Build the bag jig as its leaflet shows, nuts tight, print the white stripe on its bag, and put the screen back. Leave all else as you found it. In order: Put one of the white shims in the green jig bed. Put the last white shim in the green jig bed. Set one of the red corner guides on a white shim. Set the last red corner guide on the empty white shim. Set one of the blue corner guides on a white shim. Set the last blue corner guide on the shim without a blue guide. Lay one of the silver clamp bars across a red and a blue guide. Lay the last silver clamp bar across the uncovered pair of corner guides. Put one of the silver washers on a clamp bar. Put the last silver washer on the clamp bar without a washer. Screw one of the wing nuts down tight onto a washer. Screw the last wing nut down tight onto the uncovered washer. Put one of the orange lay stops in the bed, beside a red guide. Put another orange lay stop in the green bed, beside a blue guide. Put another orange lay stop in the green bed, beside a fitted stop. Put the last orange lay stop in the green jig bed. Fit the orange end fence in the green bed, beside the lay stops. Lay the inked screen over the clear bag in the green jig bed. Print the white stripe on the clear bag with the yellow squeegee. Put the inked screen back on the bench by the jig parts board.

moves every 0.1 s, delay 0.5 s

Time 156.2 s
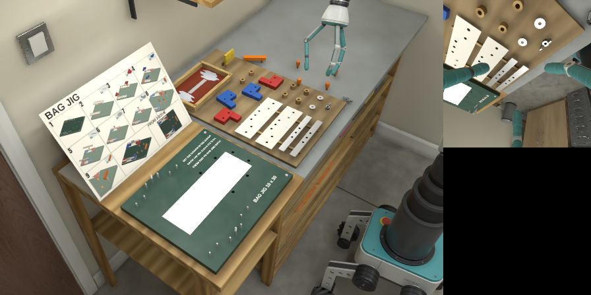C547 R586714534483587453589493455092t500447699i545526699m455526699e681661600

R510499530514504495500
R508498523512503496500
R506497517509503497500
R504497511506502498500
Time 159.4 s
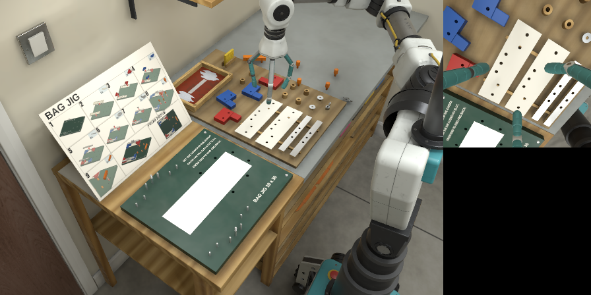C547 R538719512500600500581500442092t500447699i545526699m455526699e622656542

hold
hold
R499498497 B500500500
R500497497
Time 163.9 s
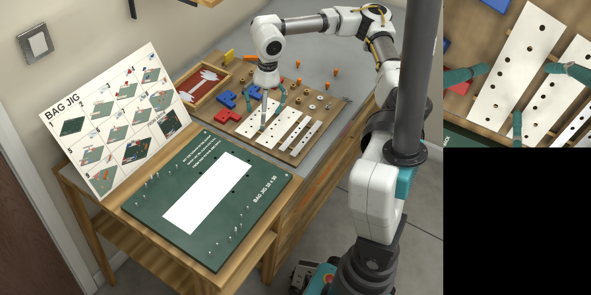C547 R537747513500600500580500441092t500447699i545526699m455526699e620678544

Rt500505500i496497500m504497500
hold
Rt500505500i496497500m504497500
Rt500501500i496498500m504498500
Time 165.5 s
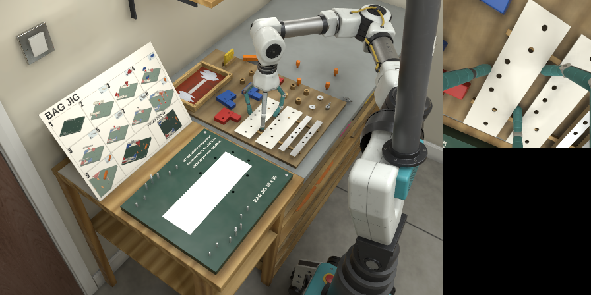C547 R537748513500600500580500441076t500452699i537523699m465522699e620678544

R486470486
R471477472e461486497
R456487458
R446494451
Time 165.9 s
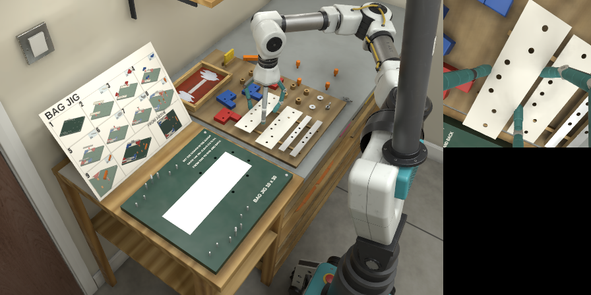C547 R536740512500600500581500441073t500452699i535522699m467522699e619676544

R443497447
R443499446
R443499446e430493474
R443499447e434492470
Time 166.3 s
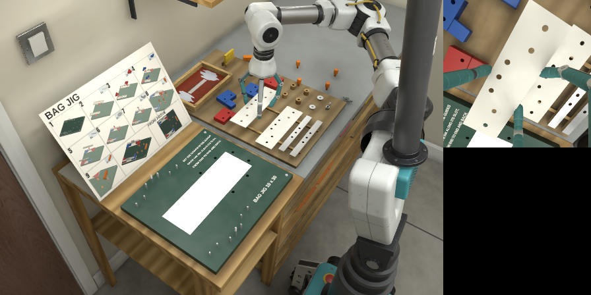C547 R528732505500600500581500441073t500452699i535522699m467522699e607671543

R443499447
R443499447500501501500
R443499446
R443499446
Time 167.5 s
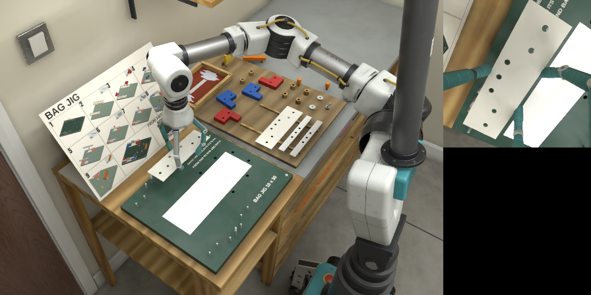C547 R468732451501600500580499440073t500452699i535522699m467522699e540666503

hold
hold
R501499499
hold
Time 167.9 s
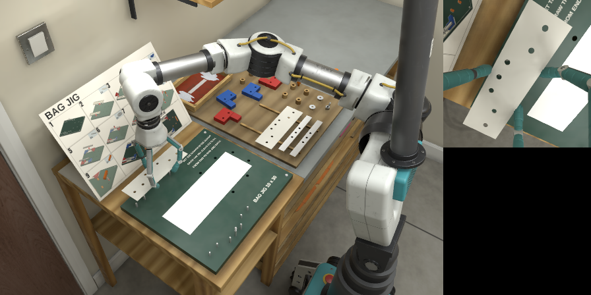C547 R456735440501600500580499440073t500452699i535522699m467522699e531669488

hold
R502502499501500502500
R502505498502499503500
R502507498502499503500
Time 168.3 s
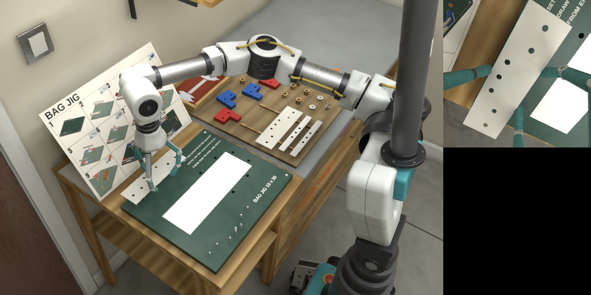C547 R456736440500600500580500440073t500452699i535522699m467522699e531669488

R502507498502500502500
R501506499501500501500
R501506499
R500508499
R501510499
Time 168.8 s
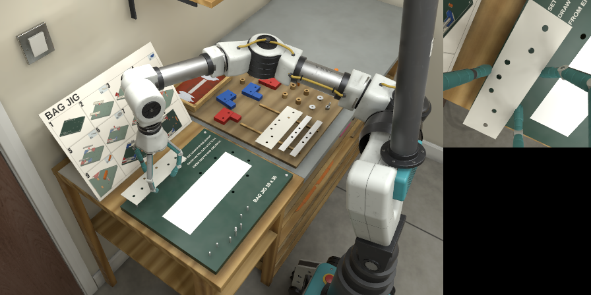C547 R456738440497600501581503441073t500452699i535522699m467522699e532669489

R501511499
R501511499
R500511499
R500511499
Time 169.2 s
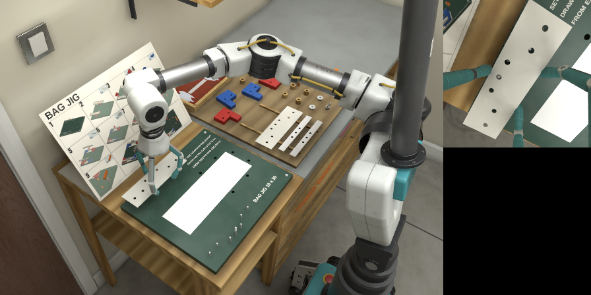C547 R456741440496600502580504441073t500452699i535522699m467522699e532670490

hold
hold
hold
Rt500505500i498497500m501497500
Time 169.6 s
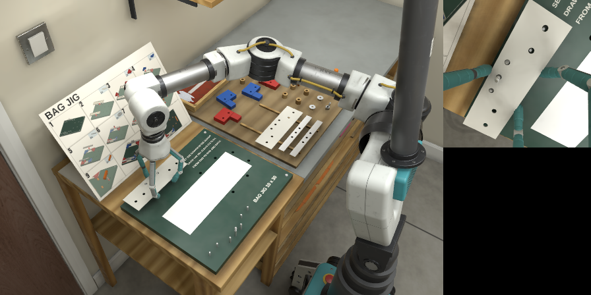C547 R456745440496600502580504441073t500452699i535522699m467522699e532673490

Rt500501500i503500501m496500500
R500499499t500497500i509503501m490504501
Rt500496500i511504501m488505501
Rt500496500i512505500m489504500
R501498499i508504500m492503500
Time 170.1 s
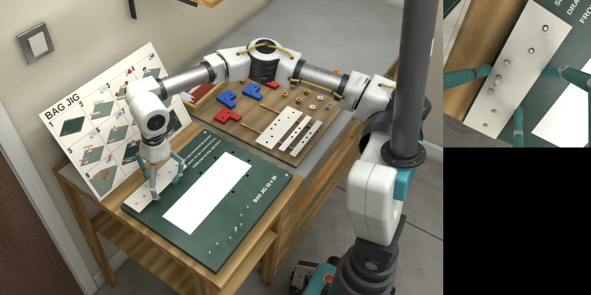C547 R456746440497600502580504441073t500452699i535522699m467522699e532673490

R501491498t500499500i506503500m494502500
R501482498
R501472498i499499500m501500500
R503468500i497499500m503499500
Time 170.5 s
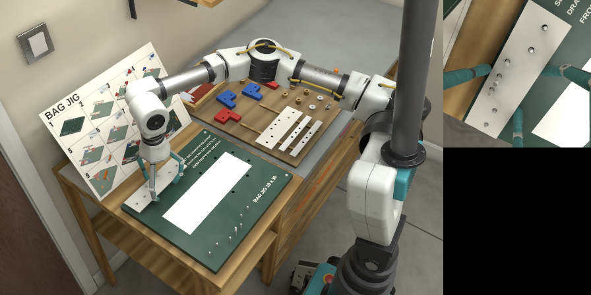C547 R456746440497600502580504441087t500448700i542525699m457525700e531673490

R514468507
R527472516i498499500m502499500
R544480527
R555490534500500499500
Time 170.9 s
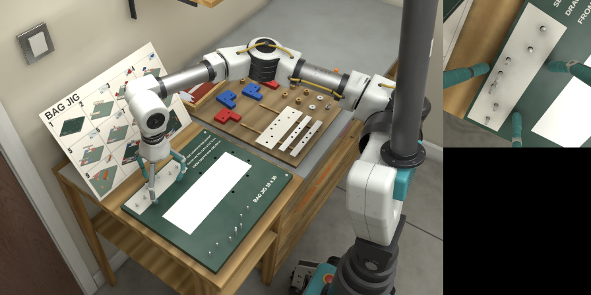C547 R456743440496600502580504441098t500447699i549528699m451528700e532671490

R562497538e544497556
R565499539499500498500
R565499539
R565499539
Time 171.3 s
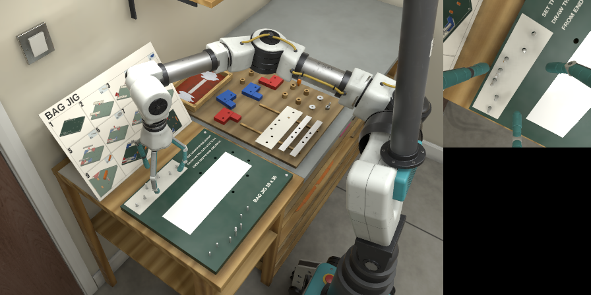C547 R462733443496600502580504441094t500447699i546527699m453527700e537666498

R565499539500500498500
R565499539
R565499539500500498500
R564499539
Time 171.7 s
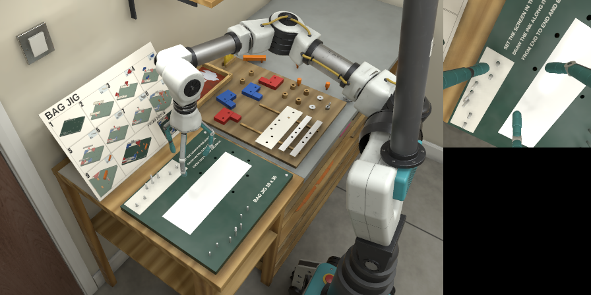C547 R483731457496600502580504441094t500447699i546527699m454526700e554665517

R564499538500500498500e571507529
R564499538500500498500e574507524
R565499538e578509519
R564499539500500498500e581511514
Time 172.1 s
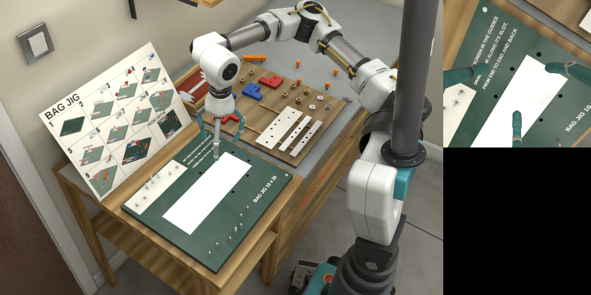C547 R505731471497600501580503441094t500447699i546527699m454526700e574667532

R563499538499500498500
R558502535
R543509525
R526516514
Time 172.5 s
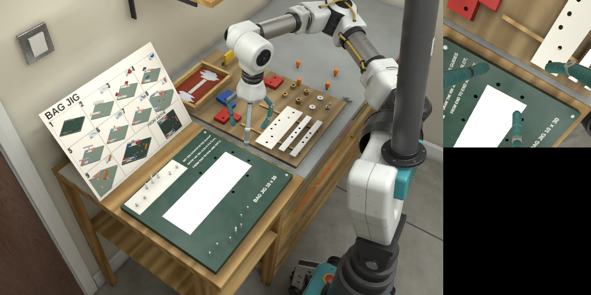C547 R527732484498600501580502441094t500447699i546527699m454526700e600669541

R510514505
hold
hold
hold
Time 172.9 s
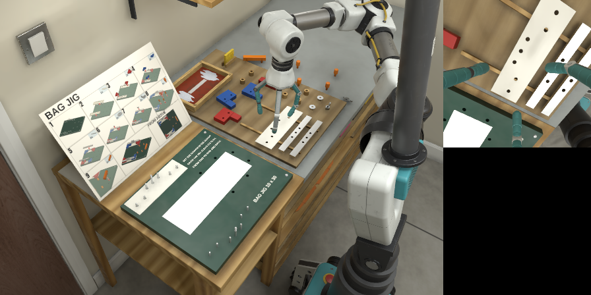C547 R546732496499600500580501441094t500447699i546527699m454526700e621672543

R499505499
R499512499
R499517499501500499500
R499518499
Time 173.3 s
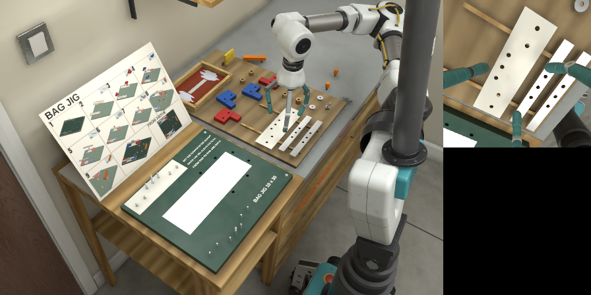C547 R553736500500600500581500441094t500447699i546527699m454526700e630676543

R499517499
R500516499
R501513499
R501511499
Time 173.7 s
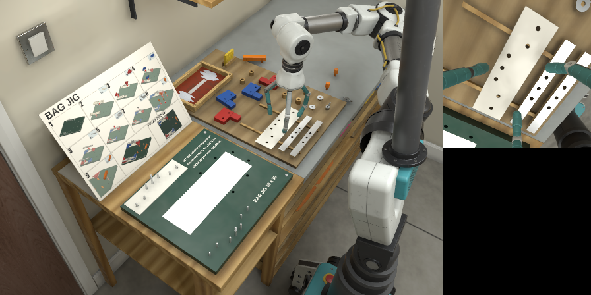C547 R553739501500600500581500441094t500447699i546527699m454526700e630677543

hold
hold
hold
hold
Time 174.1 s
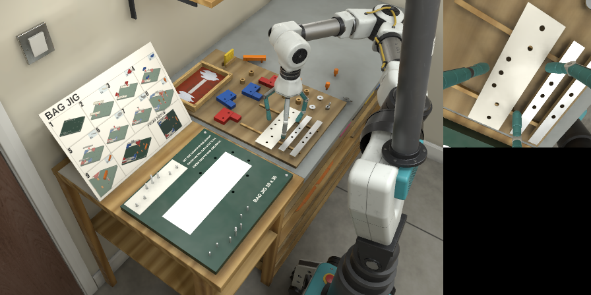C547 R553745501501600501581500441094t500447699i546527699m454526700e629679543

Rt500505500i496497500m504498500
hold
Rt500505500i496498500m504498500
Rt500505500i495498500m504498500
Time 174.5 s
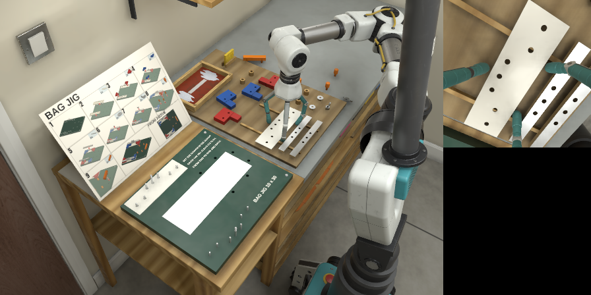C547 R553748501501600501581500441094t500447699i546527699m454526700e629679543

Rt500500499m504497500
Rt500499500i500499500m504497500
Rm504497500
Rt500505500i497497500
Rt500509499i492495499m505497499
Rm504497499
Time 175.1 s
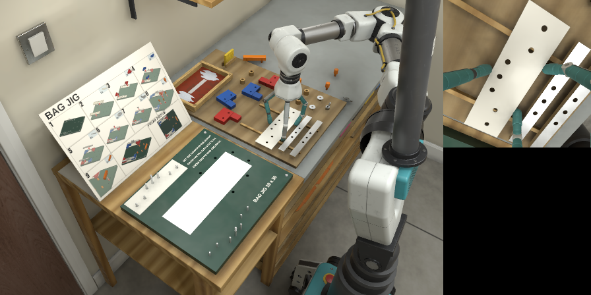C547 R553748501501600501581500441083t500452700i541524699m458525700e630679543

R500495499m505495499
R500487499i497495500m504494499
R500478498
R500473498i498494500m503494500
R499469496500498500500e501489500
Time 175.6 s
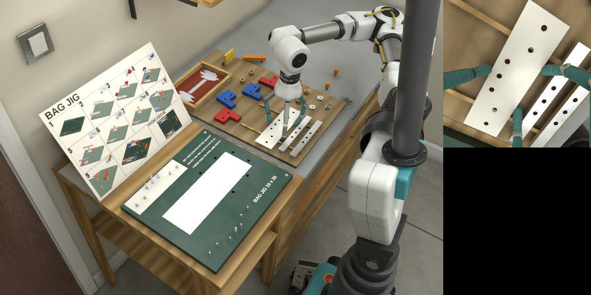C547 R553748501501600501581500441080t500452699i539523699m462523700e630679543

R497467494500495500500
R492470484500486500500m502494500
R485479469500473500500
R480489457500462500500
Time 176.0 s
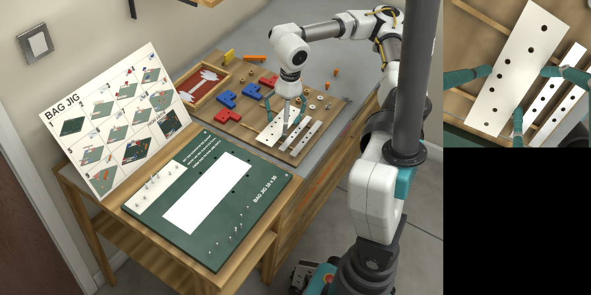C547 R553743501501600500581500441077t500452699i537523699m463523699e629678543

R476495451500456500500e446491498
R476498449500454500500i499494500m501494499e445492496
R476499449500454500500e442494492
R476500449499454500500e443496489
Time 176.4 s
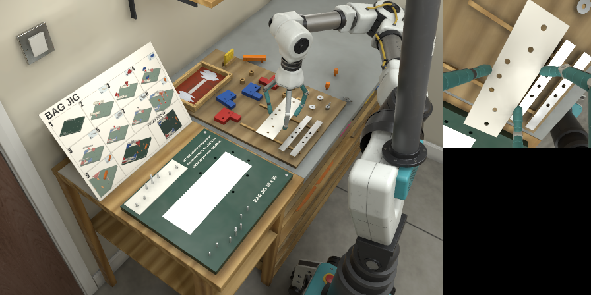C547 R551733498500600500586500449078t500452699i537522699m463523700e623673543

R476500449499454500500
R476499449499454500500
R476499449500454500500
R476499450500455500500
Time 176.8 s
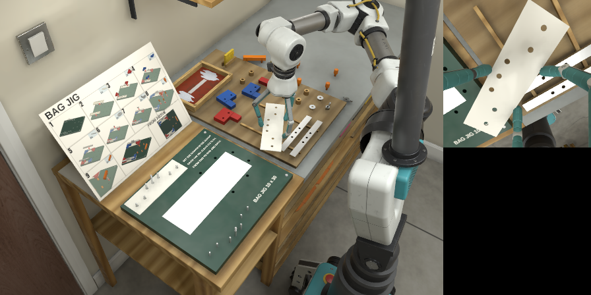C547 R543732482500600501600500498078t500451699i538522700m462522700e603670542

R476500450499455500500
R476499450499455500500e451501472
R476499449499454501500e453501469
R476499449500454501500e454500466
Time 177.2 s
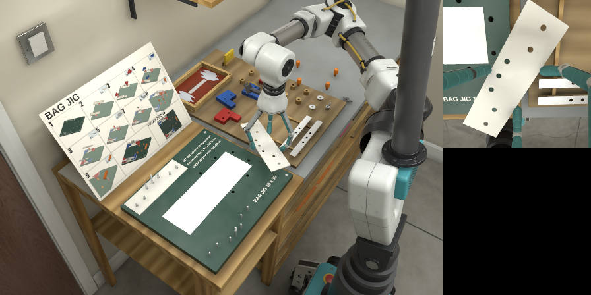C547 R535732465501600501586499551078t500451699i538522700m462522699e581669535

R476499449499454501500e456504463
R476500450500454500500e459505463
R476499450499454500500e462505461
R476500450500454501500
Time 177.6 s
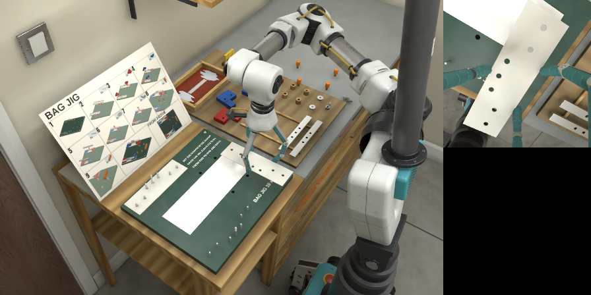C547 R526732448501600500548499588078t500451699i538522700m462522699e562669525

R476499450499454501500
R476500450500454501500
R477500450500455500500
R480505458500462500500
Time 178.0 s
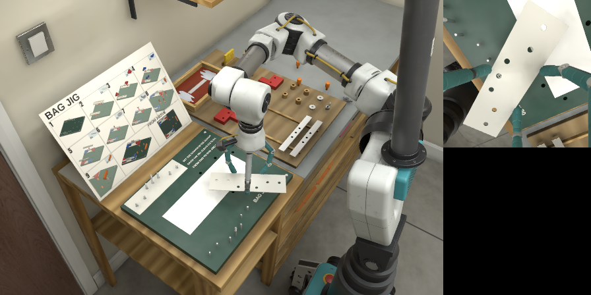C547 R517732431501600501494499600078t500451699i538522700m462522699e546669511

R486512470499473501500
R493515484499485501500
hold
hold
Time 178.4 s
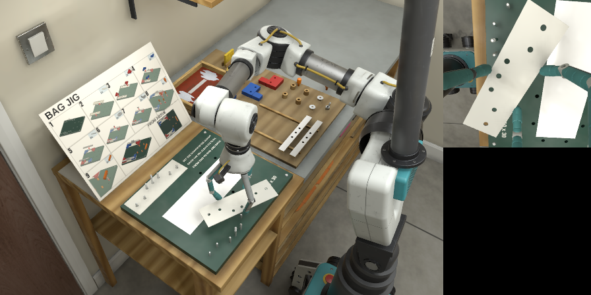C547 R509732414500600500443500582078t500451699i538522700m462522699e534670495

R500500499
hold
hold
hold
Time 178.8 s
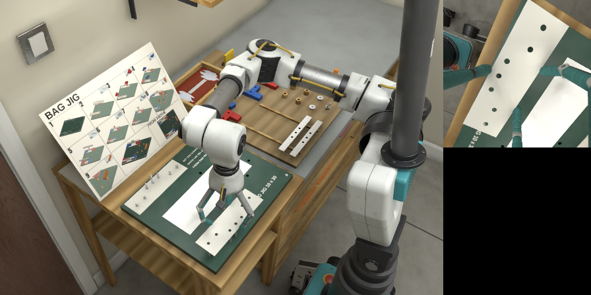C547 R504736404500600500420500561078t500451699i538522700m462522699e530673488

R501501499500500501500
R502504499499499502500
R502506499
R501506500
R500506499
R500508499
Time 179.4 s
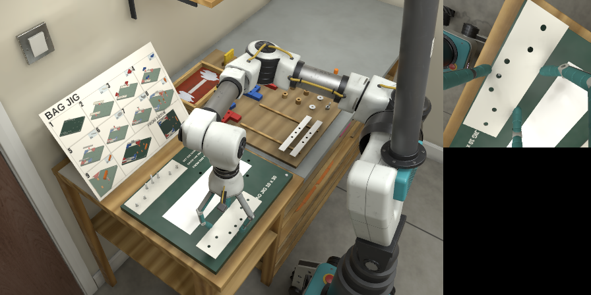C547 R504737404500600500420500560078t500451699i538522700m462522699e530673488

R501510499
R501511499
R500511499
R500511498
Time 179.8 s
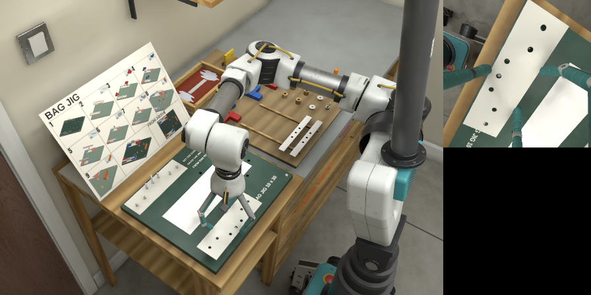C547 R504739404498600499420499559078t500451699i538522700m462522699e531675489

R500511499
R500511499
R501507499
hold
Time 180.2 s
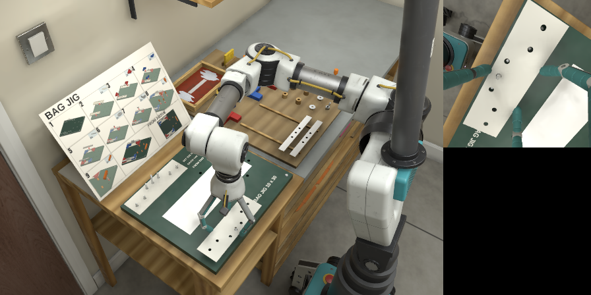C547 R504742404498600499420499559078t500451699i538522700m462522699e531677490

R501501498
hold
hold
R500500499t500504500i499497500m501497500
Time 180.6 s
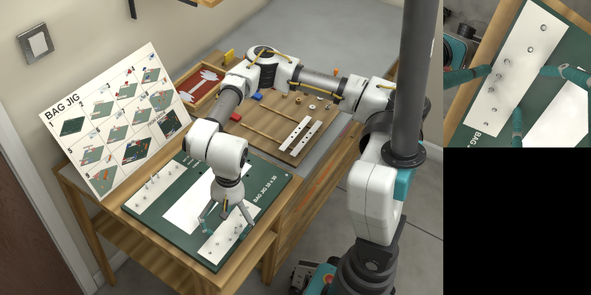C547 R504746404498600499420499559078t500451699i538522700m462522699e531679490

R500499499t500501500i500500501m500500501
Rt500499500i501500500m499501500
Rt500499500i502501500m498501500
Rt500498500i502501499m497501500
R501498498t500497500i503501500m497502500
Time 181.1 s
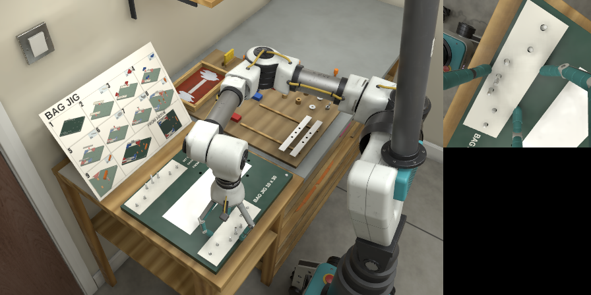C547 R504747404498600499420499559078t500451699i538522700m462522699e531679489

R501490498t500496500i506503500m492504500
R501480498t500498500
R500471499t500501500
R501467503501501500500t500501500m499500500
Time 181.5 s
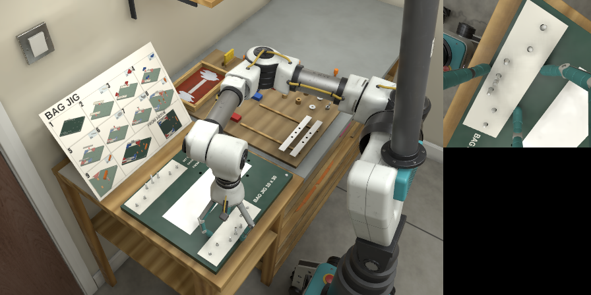C547 R504746404498600499420499559082t500449699i540523700m461523699e531679490

R506469518500506500500
R511473535500511500500
R517483555500516499500m500500501
R521491567500519499500
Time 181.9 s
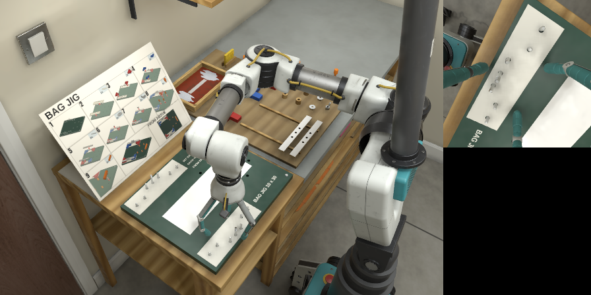C547 R504743404498600499420499559093t500446699i545526700m454527699e531678490

R523498574500521499500
R524499576500522499500
R523499576500522499500e560504557
R523499575501522499500e564503553
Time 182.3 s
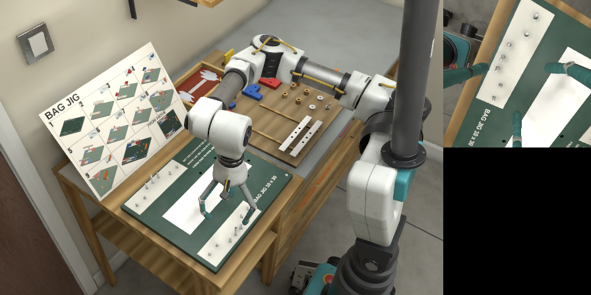C547 R507732414498600499426499567093t500447699i545526700m454527699e536672498

R523499574501522499500e567504547
R523499574501522499500e570506542
R523499574500522499500e573507536
R523499575501522499500
